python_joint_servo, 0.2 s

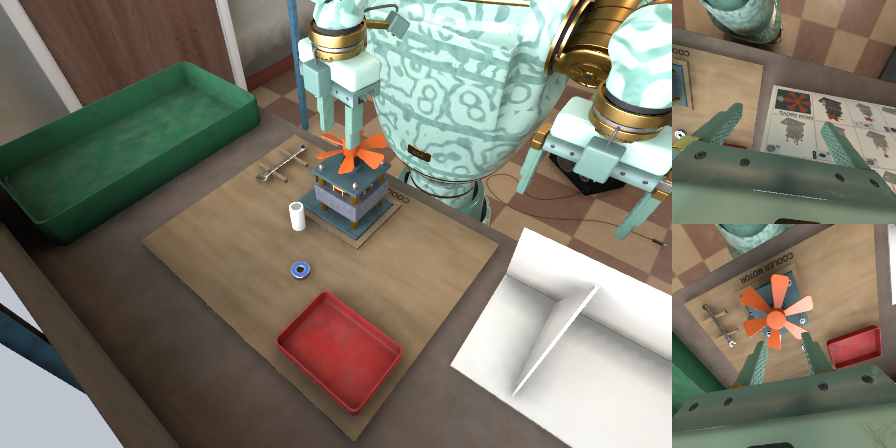R joints 125 13 -89 102 -104 111 -117, 423 4 1028, 0 0 -100, 17 99 0, 48. L joints 157 76 -120 135 157 -122 100, 343 315 1014, -2 1 -100, 0 100 1, 110. Torso joints 225. Base. Camera 777 321 1375, -47 -44 -76, -66 75 -3
right.servo_j([2.186, 0.228, -1.560, 1.775, -1.818, 1.938, -2.050])
right.gripper.move(0.048)
left.servo_j([2.733, 1.330, -2.092, 2.364, 2.742, -2.130, 1.743])
left.gripper.move(0.110)
torso.move(0.225)
base.move(0.000, 0.000, 0.000)

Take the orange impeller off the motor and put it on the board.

right.servo_j([2.184, 0.237, -1.521, 1.862, -1.813, 1.947, -1.890])
left.servo_j([2.625, 1.222, -2.003, 2.384, 2.660, -1.987, 1.770])
